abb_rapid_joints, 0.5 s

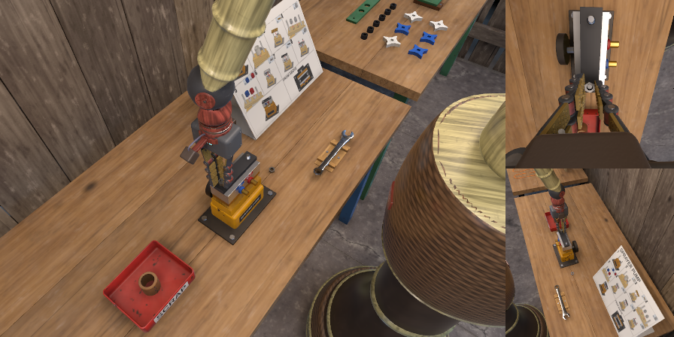R joints -5 32 35 90 -2 22 112, 574 40 196, 1 -1 -100, -96 28 -1, 16. Torso joints 455. Camera 354 503 902, 18 -58 -80, -96 -29 0
MoveAbsJ [-4.5,32.2,35.1,90.2,-1.6,21.9,112.2], vmax, fine, tool0;
g_MoveTo 15.9;
Set_torso [454.6];

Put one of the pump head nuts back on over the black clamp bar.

MoveAbsJ [-4.2,31.9,35.7,89.9,0.3,21.6,165.7], vmax, fine, tool0;
g_MoveTo 0.3;
